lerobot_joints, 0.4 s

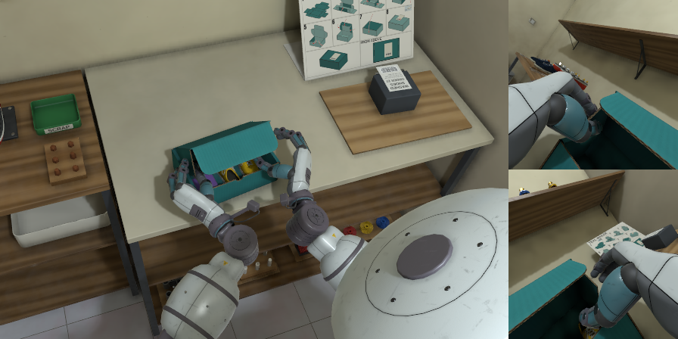R joints 31 18 -26 110 -54 -44 132, 778 -130 919, 89 39 -23, 45 -82 35, 70, tips 21 12 153, 30 103 154, 6 103 154. L joints 45 24 -49 107 -59 -76 146, 769 96 923, 96 -19 -20, -25 -91 -34, 0, tips 25 -47 153, 31 -71 157, 6 -64 153. Torso joints 465. Base. Camera -12 283 1995, 54 -26 -80, -35 -94 7
{"right_j1.pos": 31.4, "right_j2.pos": 18.0, "right_j3.pos": -26.0, "right_j4.pos": 109.6, "right_j5.pos": -53.8, "right_j6.pos": -43.8, "right_j7.pos": 132.3, "right_grip.pos": 59, "right_thumb_x.pos": 21.2, "right_thumb_y.pos": 12.4, "right_thumb_z.pos": 153.2, "right_index_x.pos": 30.2, "right_index_y.pos": 102.7, "right_index_z.pos": 154.3, "right_middle_x.pos": 5.8, "right_middle_y.pos": 103.1, "right_middle_z.pos": 154.3, "left_j1.pos": 44.9, "left_j2.pos": 23.5, "left_j3.pos": -49.1, "left_j4.pos": 106.6, "left_j5.pos": -58.6, "left_j6.pos": -75.6, "left_j7.pos": 145.8, "left_grip.pos": 0, "left_thumb_x.pos": 24.9, "left_thumb_y.pos": -47.2, "left_thumb_z.pos": 153.0, "left_index_x.pos": 30.9, "left_index_y.pos": -71.3, "left_index_z.pos": 157.0, "left_middle_x.pos": 6.5, "left_middle_y.pos": -64.2, "left_middle_z.pos": 153.0, "t1.pos": 464.8, "forward.pos": 0.0, "left.pos": 0.0, "turn_left.pos": 0.0}

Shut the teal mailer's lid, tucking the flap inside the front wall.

{"right_j1.pos": 27.7, "right_j2.pos": 28.6, "right_j3.pos": -23.1, "right_j4.pos": 118.7, "right_j5.pos": -42.7, "right_j6.pos": -45.3, "right_j7.pos": 127.8, "right_grip.pos": 59, "right_thumb_x.pos": 21.5, "right_thumb_y.pos": 11.9, "right_thumb_z.pos": 153.1, "right_index_x.pos": 30.1, "right_index_y.pos": 102.4, "right_index_z.pos": 154.7, "right_middle_x.pos": 5.9, "right_middle_y.pos": 103.3, "right_middle_z.pos": 154.4, "left_j1.pos": 45.0, "left_j2.pos": 23.7, "left_j3.pos": -49.3, "left_j4.pos": 106.4, "left_j5.pos": -57.7, "left_j6.pos": -75.0, "left_j7.pos": 145.1, "left_grip.pos": 0, "left_thumb_x.pos": 22.4, "left_thumb_y.pos": -59.4, "left_thumb_z.pos": 148.9, "left_index_x.pos": 29.4, "left_index_y.pos": -53.0, "left_index_z.pos": 150.9, "left_middle_x.pos": 5.8, "left_middle_y.pos": -63.8, "left_middle_z.pos": 152.4, "t1.pos": 465.0, "forward.pos": 0.1, "left.pos": 0.1, "turn_left.pos": 0.0}
